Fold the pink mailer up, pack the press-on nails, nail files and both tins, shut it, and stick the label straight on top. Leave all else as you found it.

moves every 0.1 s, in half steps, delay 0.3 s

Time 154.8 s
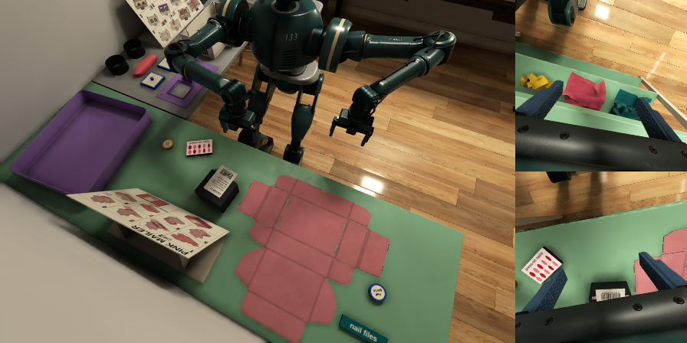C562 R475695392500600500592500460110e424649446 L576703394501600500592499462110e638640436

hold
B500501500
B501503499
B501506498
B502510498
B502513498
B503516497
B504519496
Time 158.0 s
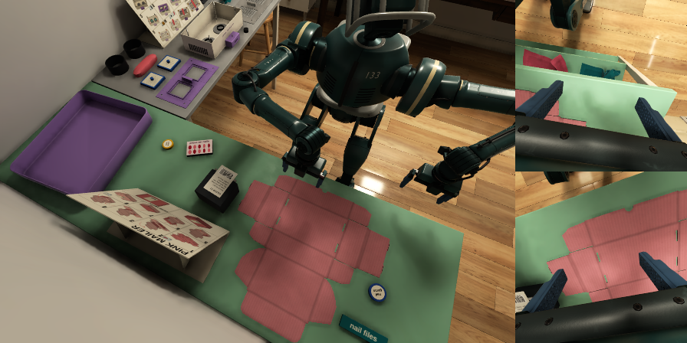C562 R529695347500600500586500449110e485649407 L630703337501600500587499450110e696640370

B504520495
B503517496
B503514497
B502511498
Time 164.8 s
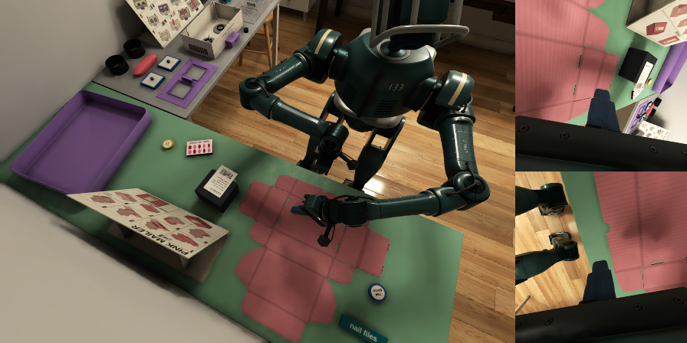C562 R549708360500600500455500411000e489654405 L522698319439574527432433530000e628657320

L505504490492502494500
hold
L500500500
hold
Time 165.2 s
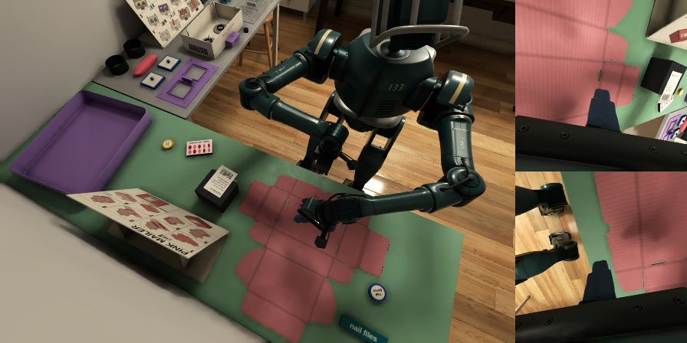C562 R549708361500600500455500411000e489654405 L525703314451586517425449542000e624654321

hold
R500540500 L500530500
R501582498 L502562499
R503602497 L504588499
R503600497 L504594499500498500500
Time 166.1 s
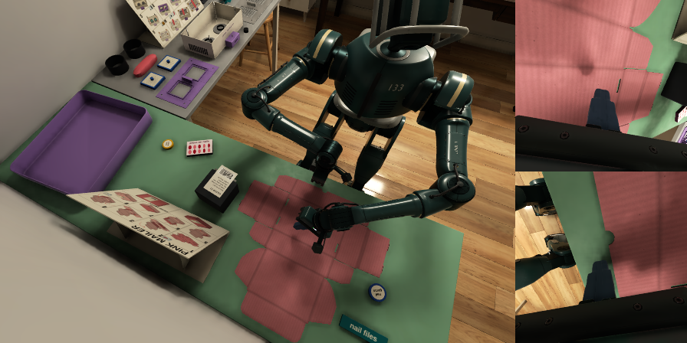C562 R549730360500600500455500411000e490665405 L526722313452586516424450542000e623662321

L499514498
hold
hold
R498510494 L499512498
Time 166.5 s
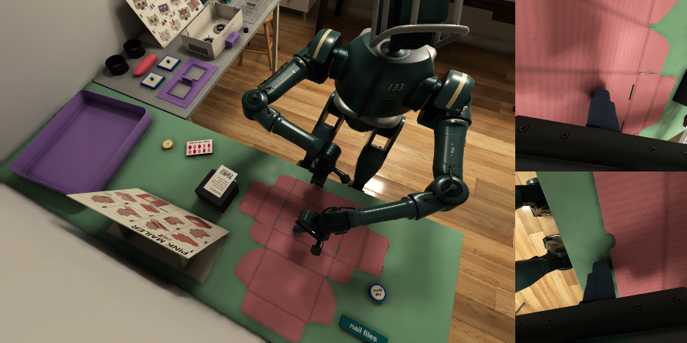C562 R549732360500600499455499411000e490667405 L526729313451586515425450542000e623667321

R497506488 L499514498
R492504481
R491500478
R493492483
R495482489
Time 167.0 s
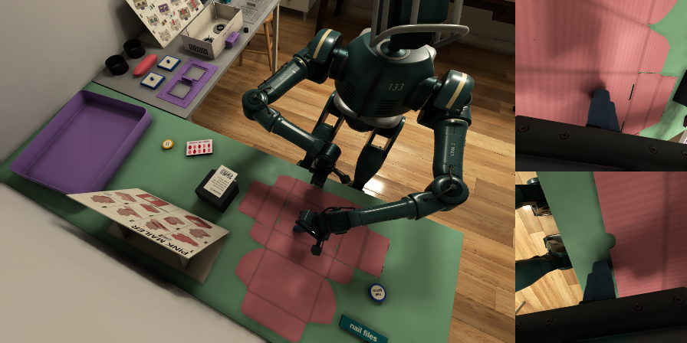C562 R549732360500600500456500410000e490667405 L526729313451586515425450542000e623668321

R494474487
R492470486
R490466482
R489464478
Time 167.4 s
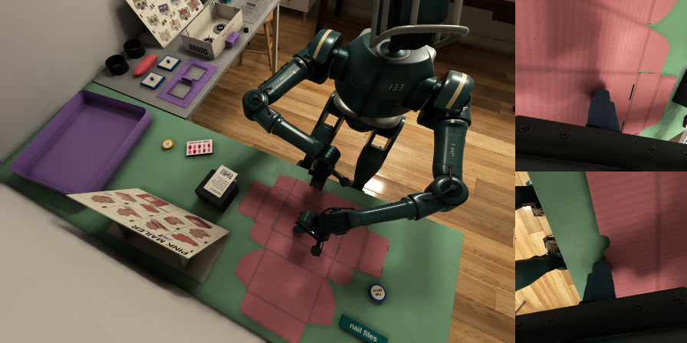C562 R548730358500600501455501410000e490666404 L526729313451586515425450542000e623668321

R488466472
R485468469
R484470467
R483478465
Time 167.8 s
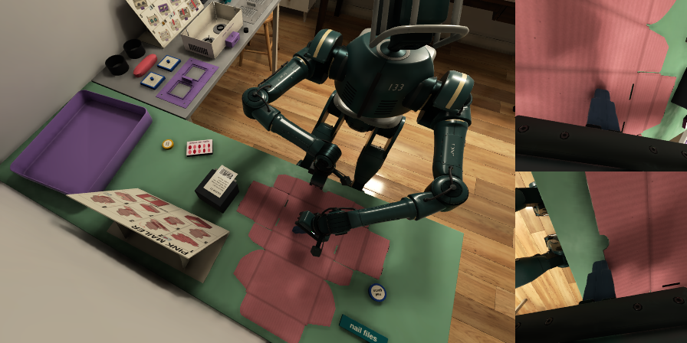C562 R547724356500600502456502410000e491663404 L525729312450586514425449542000e623667321

R483486463
R480492462492500502500
R479502456476500509500
R475512451458500519500
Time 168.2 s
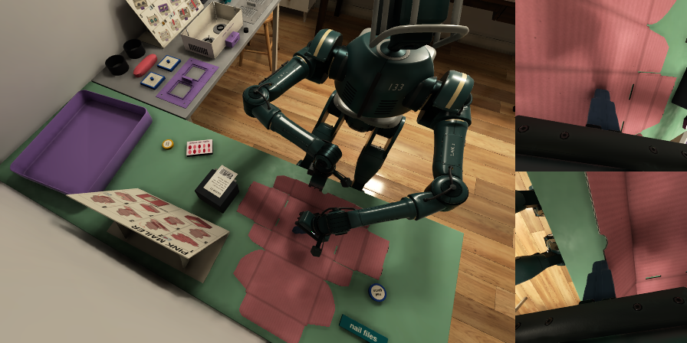C562 R545718351500600502456502410000e491660402 L525729312450586514425450542000e623668321

R471514444447500524500
R466516435443500527500
R469528438449502524500e498506501
R474538449458502519500e503518497 Le496504501
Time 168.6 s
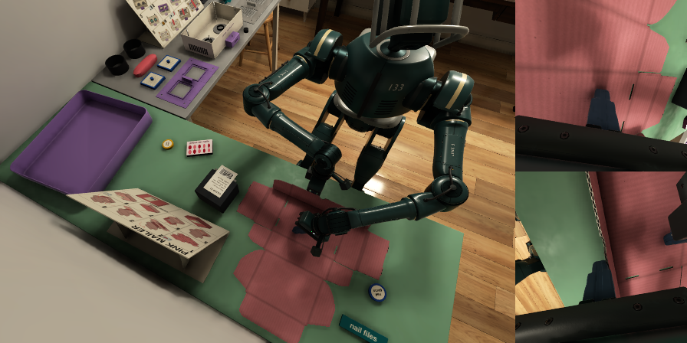C562 R541717343493599486456484412000e491658403 L525729312450586514425449542000e623668321

R483534465470500513500
R490526480484500509500
R492522486495500504500
R493518492500500500500
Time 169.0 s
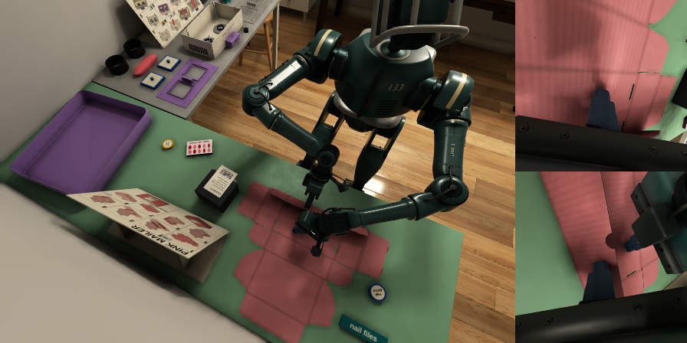C562 R535722331476584451462446425000e491660403 L525729312450586514425449542000e623667321

R499500504
R506476521
R513446544507500496500
R514424561513500494540
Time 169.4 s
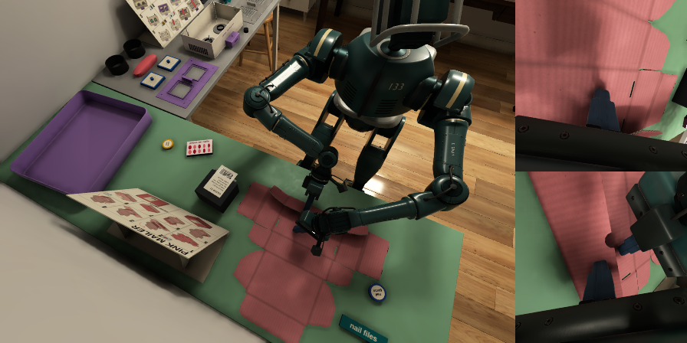C562 R535724329472578444465438430000e491662403 L526729313451586514425450542000e623668321

R495438566531500486540
R475462564549500477540
R471478550549500475539
R479486535538500480500
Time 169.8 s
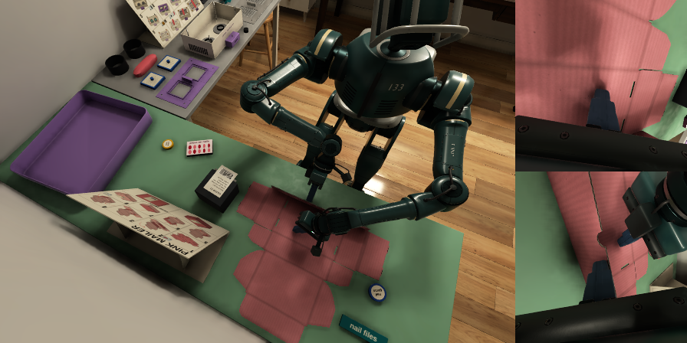C562 R537713338475581448464442427000e488656406 L526729313451586515425450542000e623667321

R489494518522500489500
R495498506
R498500501502500499500
hold
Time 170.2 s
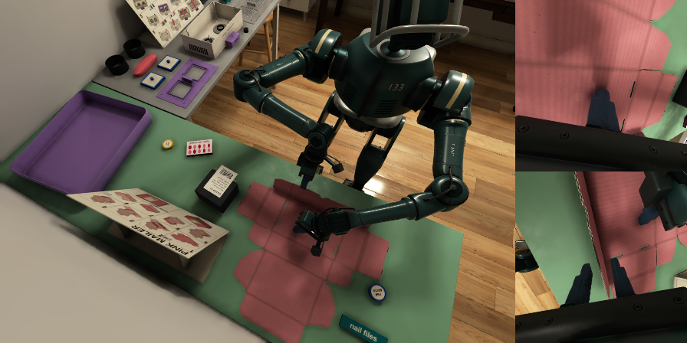C562 R532708349489596476457474414034e484652413 L526729313451586515425450542000e623667321

R499506498
R494534493491500505500
R490562488484500509480
R489562483495500504500
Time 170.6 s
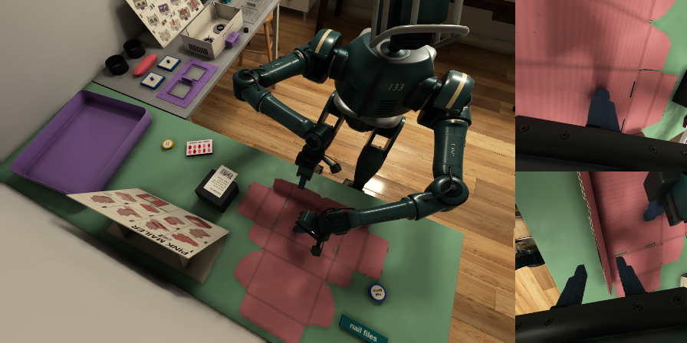C562 R532707350490597480457477413046e483652413 L526729313451586515425450542000e623667321

R490548482509500495460
R492526488511500495465
hold
R499500498
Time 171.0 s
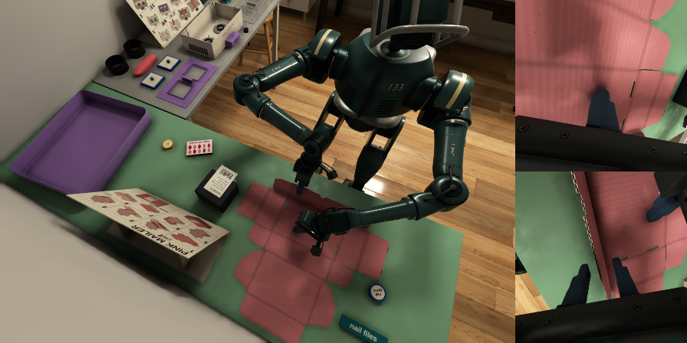C562 R530718347488596475457472414031e483657413 L526729313451586515425450542000e623667321

hold
hold
R500502500502500499500 L502510501
R499500496513500494500 L510496497
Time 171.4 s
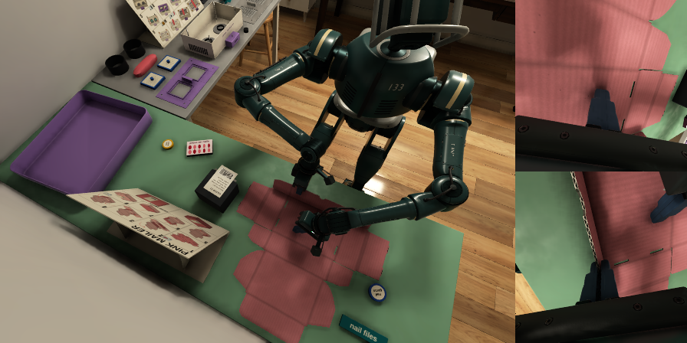C562 R529720346489597479457476413003e484659412 L526729313451586515425450542000e623667321

R497500490524500489500 L521474494499500496500
R495500489529500485500 L542444487494498493500
R495500489527500486500 L561422486488496493500
R498500494516500491500 L585424489477494486500
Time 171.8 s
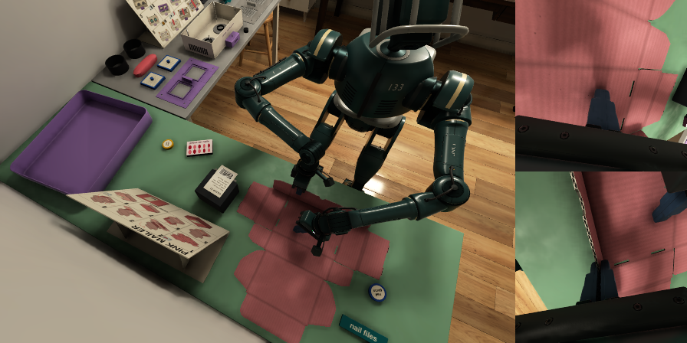C562 R529720345492599485456483412003e484659411 L527728313452586515424450542000e623667321

L601432495467492481500
R500500500 L606438500462492478500
L607444503462492478500
R500500500500500500500 L607462516467490479500
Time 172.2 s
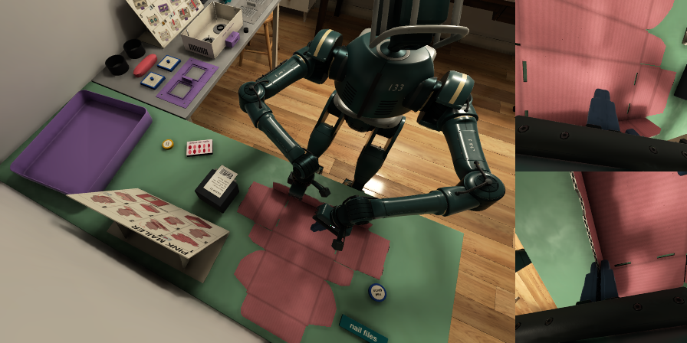C562 R528720344500600501455501410003e488660407 L542713310458591502419462546000e635655318

R500500500 L605482531473490481500e561460515
L603502544479492485500e557472516
L594520549482494489500e553490511
L568550538487496491500
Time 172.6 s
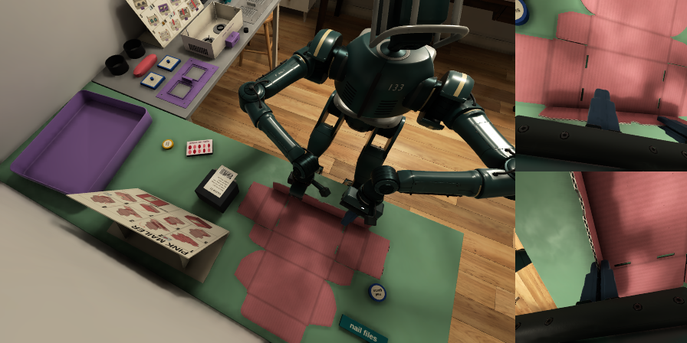C562 R528720344500600500456500410003e488660407 L565703313473593474413487547000e651641320

L540574523
L520572511499498496500
L508554500
L500530473
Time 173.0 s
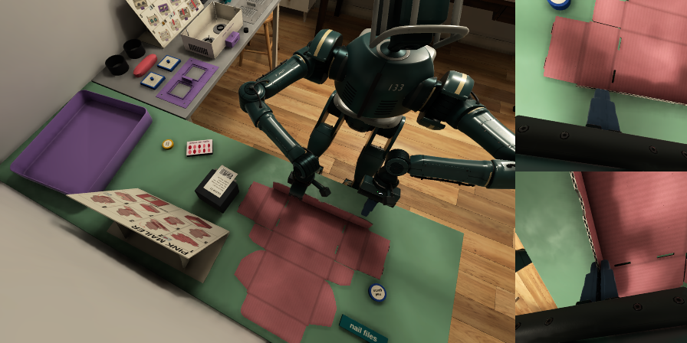C562 R528720344500600500456500410003e488660407 L582710322481591462410499544000e661639322

L499510446
L485500444e494498500
L465498454e474490495
L444498467
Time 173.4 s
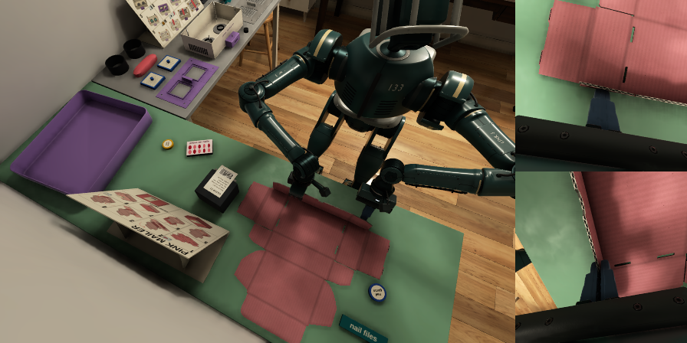C562 R528720344500600500455500411003e488660407 L584720318482591462410500543000e661646320

L434500476
L435500490
L443500504
L452500522
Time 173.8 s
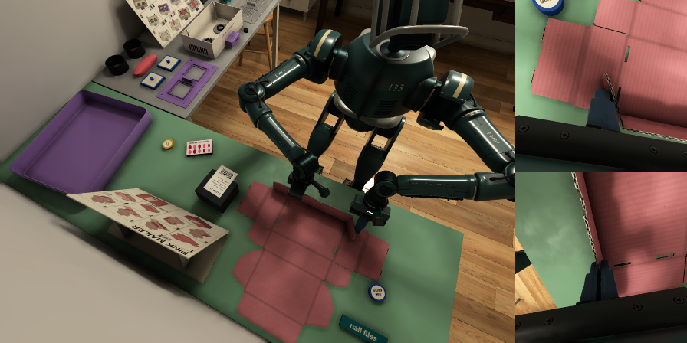C562 R528720344500600500454500411003e488660407 L575720309482591463410500543000e656645320

L463500538
L473500550498500501500e461492503
Re498496501 L482500551
L491500534
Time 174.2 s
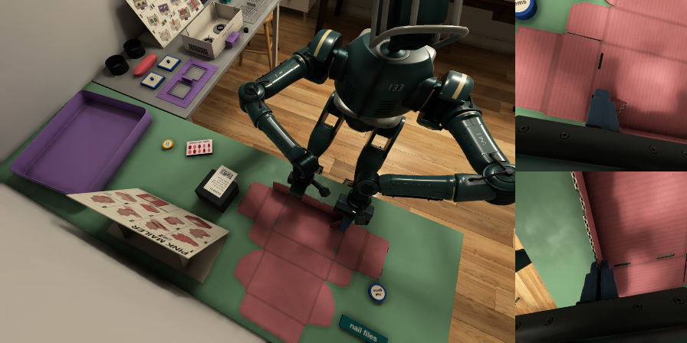C562 R528720344500600500455500411003e488660407 L563720312482591463410500543000e643646319

hold
L501502502
hold
L502498499
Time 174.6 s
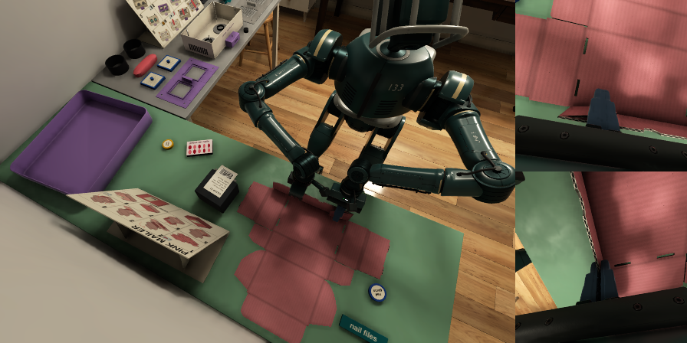C562 R528720344500600500456500410003e488659407 L560720320482591462410501543000e636644320

L505480494
L507456488500502500500
L511438474499512498500
L513432461499526496500
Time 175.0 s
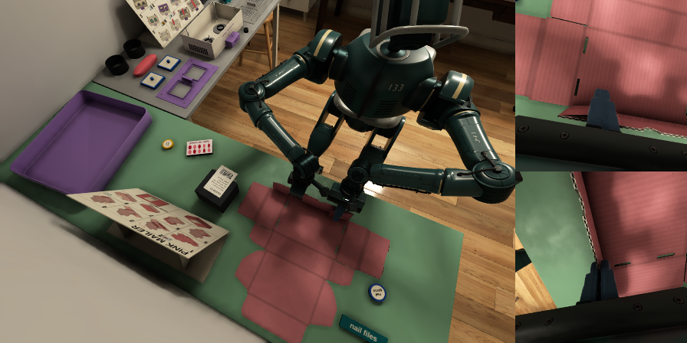C562 R528720344500600500456500410003e488659407 L560719320482591462410501543000e636644320

L514452448500546492500
L516478441499566490500
L517490437499576490500
L517494437498578488500
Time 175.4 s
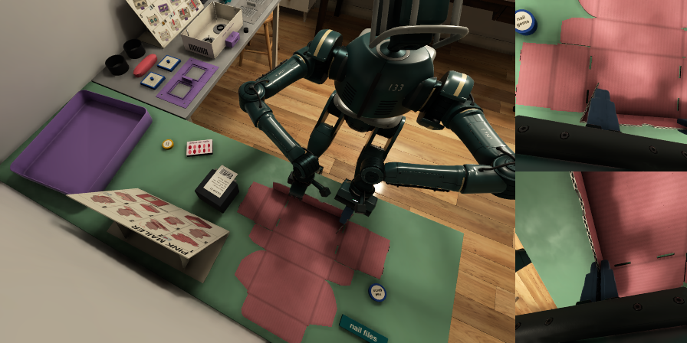C562 R528720344500600500456500410003e488659407 L563706313478591464417502556000e644639320

L516498435497580488500
L516502435496580495500
R498500501499500496500 L519512432496572507500
R496498501496500493500 L518522428497566520500
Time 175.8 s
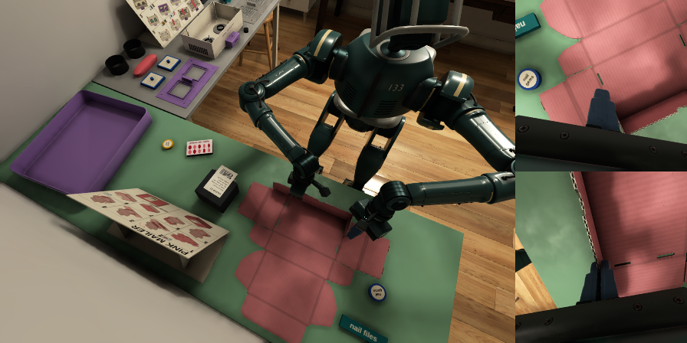C562 R528720344500600500456500410003e488659407 L566704300468592479460507592000e655642320

R496498501495500491500 L516532428498560528500e518576497
R498498501497500490500 L516538426500558534500
R498498501497500490500 L518550434500552534500e479596498
R498500501495500491500 L512566448498542528500e461590501
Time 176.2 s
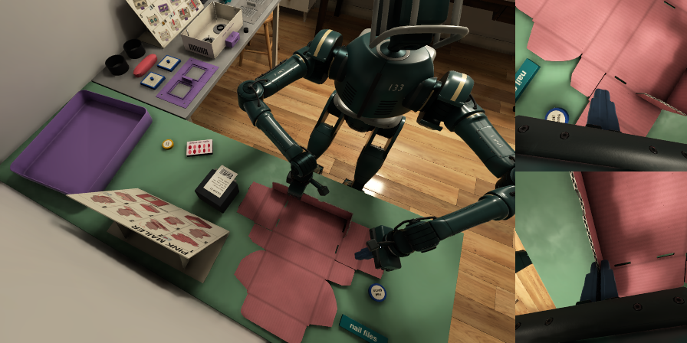C562 R527720344503600498456500410003e487659408 L570707284453588497511509599000e661651320

R498502501496500493500 L507580467499528519500e452564502
R498502501498500494500 L498570486498514509500
L490548501499504502500
L474520512
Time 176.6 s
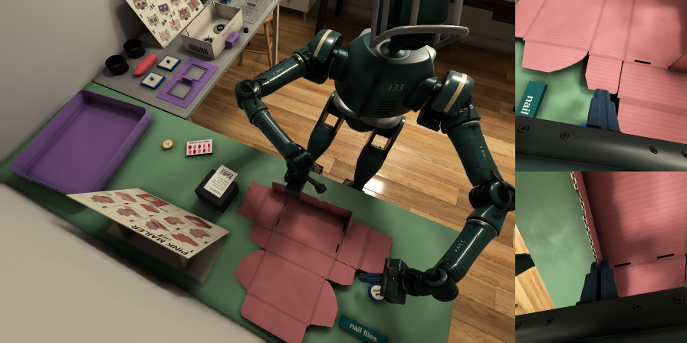C562 R527719344507600496456500410003e485660410 L574719271436575516540516590000e657670319

L465496517
L472474512498500501500
R504502499499500498500 L479462508494500500500
R506502498501500502500 L480460510490498495500
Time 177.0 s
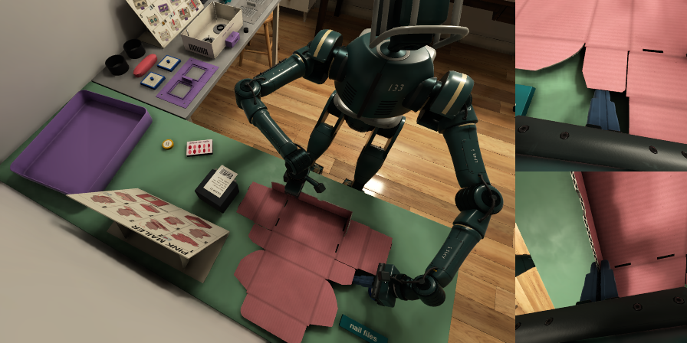C562 R527719344508600496456500410003e484660411 L570727271434573518543517589000e651676320

R506504498504498505500 L471466515488496489500
R503502497504498507500 L461476518487496485500
R504502499505498509500 L454488520484494480500
R504502499503500510500 L448498522481494477500
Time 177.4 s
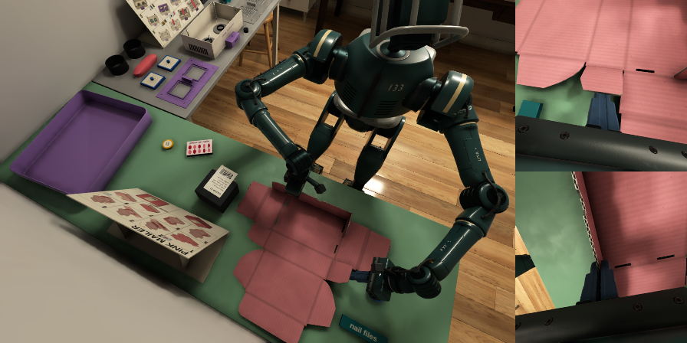C562 R527720344507600497455500411003e485660411 L565720274436576513543520588000e652673319

R503504503491500513500 L449506524481494477500
R504508513466500525500 L452510522481492479500
R507508523446498531500 L458514519482492480500
R508506519460498520500 L461524518481492479500
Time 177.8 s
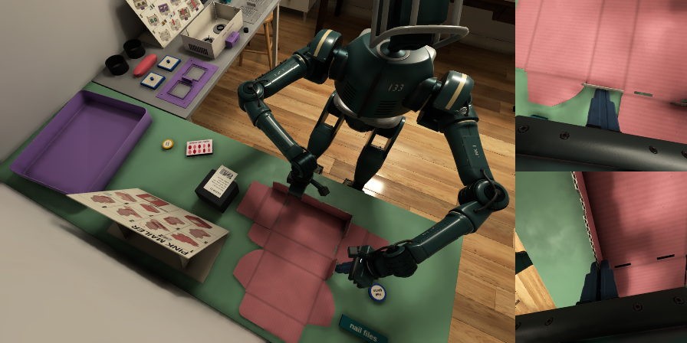C562 R528720344501600498455499411003e487659408 L555718278449586501543525587000e646666318

L465534515481490477500
L476536509484492480500
L485532506487494485500
L492522502493496492500
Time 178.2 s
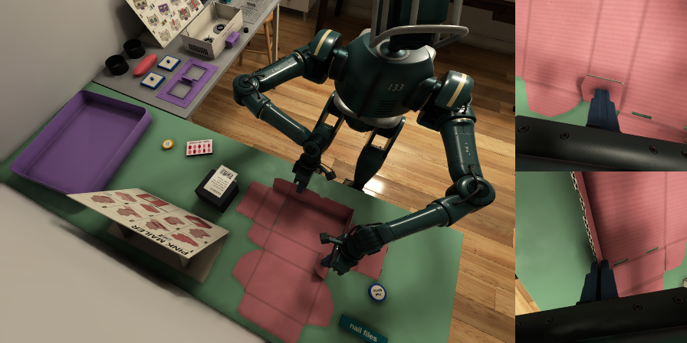C562 R529721347485594469457465416003e483658414 L545723283464592486542529586000e635662318

L498504501
L507468496
R502502499500498500531 L513428494
L522400498
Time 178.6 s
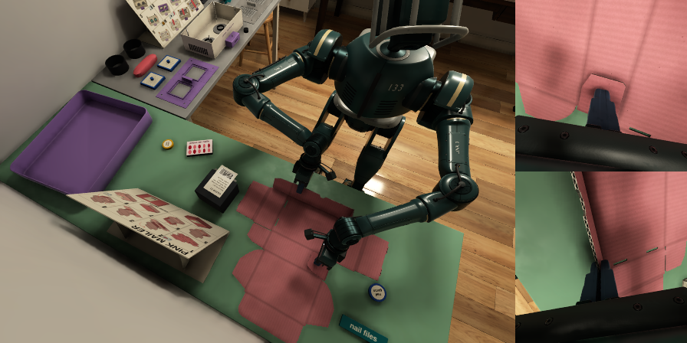C562 R529721347485594469457466416003e483658414 L542728284474594477541532585000e625662320

R501496502 L529396506e539442497
R503456510 L523430506
R508414521 L509474503499498498540
R503414518500502500500 L511498517501498496540
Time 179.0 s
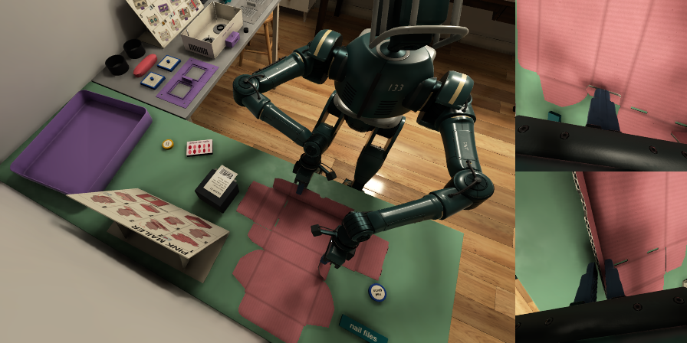C562 R530721347485594469458466416018e483658414 L546712284473594477542532585000e629655319

R491438511499508498500 L524498539503498495540
R484460509495526491500 L545492566502498491536
R479474508491548484500e487488525 L560490591502498487500
R476488509487562479500 L566490603504496486500
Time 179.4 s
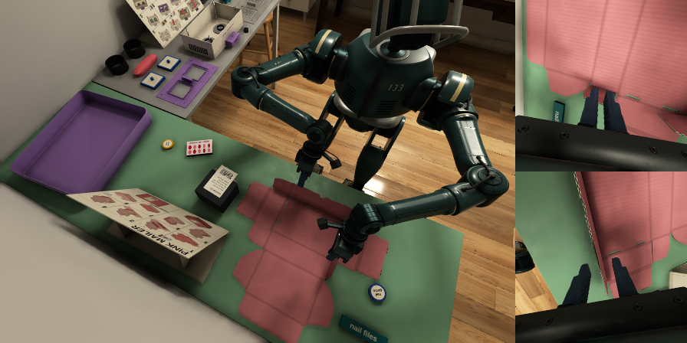C562 R530705350485594469457466417034e482651416 L550705287475594477542531585014e633650319

R477496507485568477466 L567492605504496486500
R477500507484568475500 L553502607502496487500e522480504
R477498507484570475500 L533516605503498491500e499488502
R476500509486570475500 L516524587e488494502
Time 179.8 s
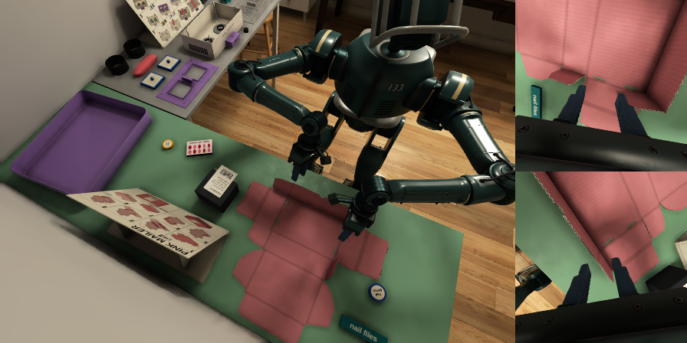C562 R526701352485593467425468442034e479649421 L563703307484596479542526587046e644645319

R478500509486570475500 L504524562e479504500
R477498507485570477500 L497514532e484502501
R477500507485568477500 Le492500500
R479500508488556481500
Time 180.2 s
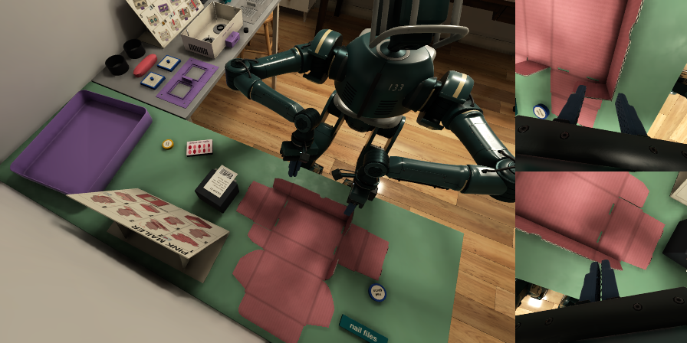C562 R521700354484592464402480492000e477652426 L569706327490597479543523587046e646642319

R485498505491542484500 L500500500
R492500502495524491500
hold
R500500500500502500500
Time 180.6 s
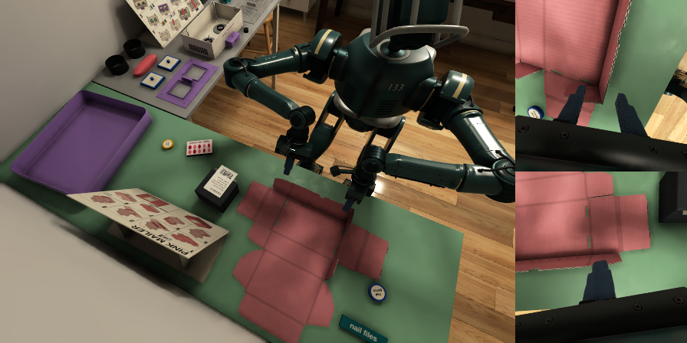C562 R516700356482591462407497538000e475654430 L569707330490597480543523588046e644643319

hold
hold
L497534497488502503500
L494564493481502508480
L493564490493502504500
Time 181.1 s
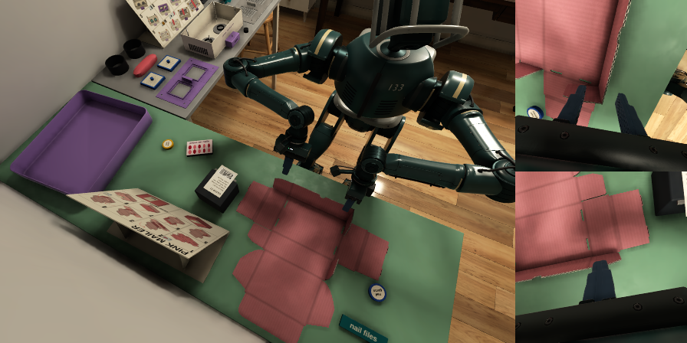C562 R515700356481591462411500545000e474655431 L569707330490597480543523588046e644643319

L492544486510502497500
L495524489
hold
hold
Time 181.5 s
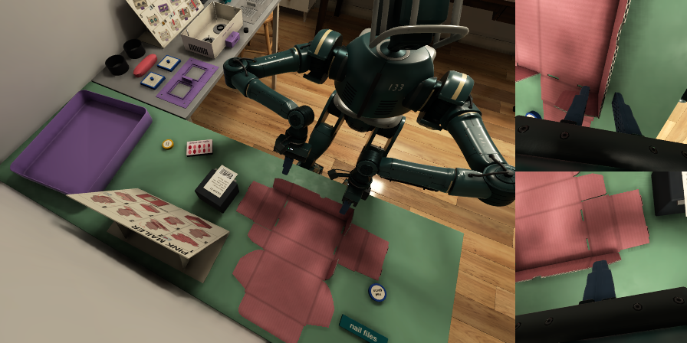C562 R515700356481591462411500545000e474655431 L568717328487595473543530585031e642648318

L500498500500500500474
hold
L500500500
hold
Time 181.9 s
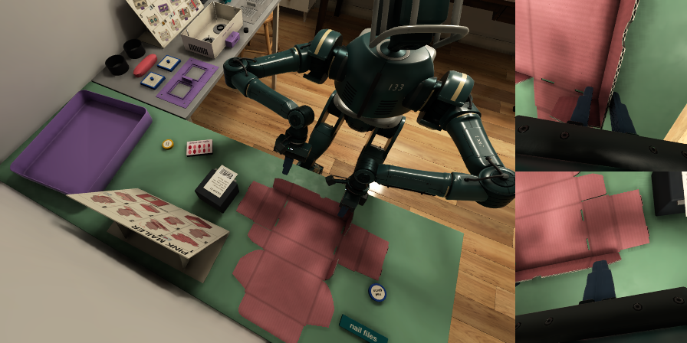C562 R515700356481591462410500545000e474655431 L567720327488597477544526586026e642650318

hold
hold
L500502500503500497500
R507502502 L499502496514500492500
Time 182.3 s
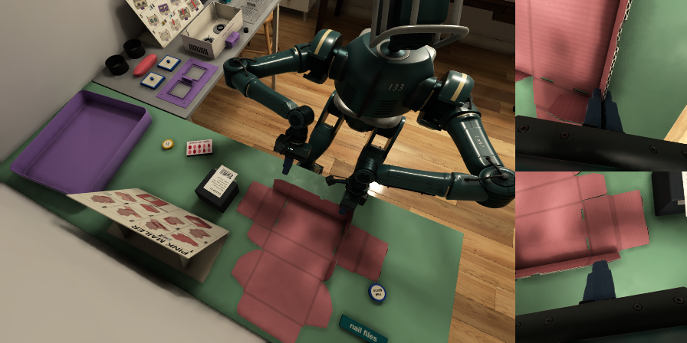C562 R515700356481591462410500545000e474655431 L567720327488597477543526586003e642649318

R514502504500502500500 L497502490525500486500
R523504508500506500500 L497502488528500483500
R530506510500506500500 L497502488526500484500
R533506511501506502500 L504502493516500491500
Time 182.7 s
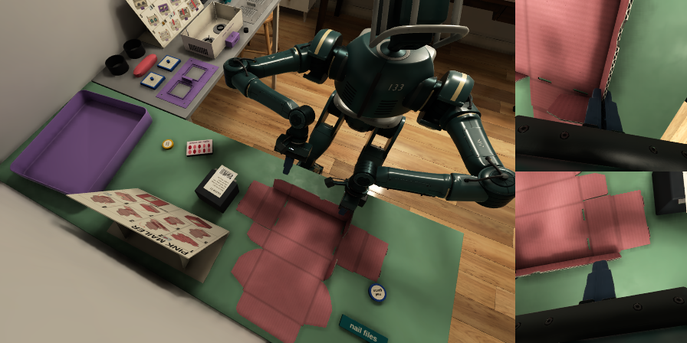C562 R516700356481591462411500545000e475655431 L567720326492598484544518588002e641650318

R533506511501508502500 L512504497505502496500
R534504511500508500500 L525504499499506498500
R534506511500508500500 L535504500499508498500
R533506511500506500500 L546504499501510498500
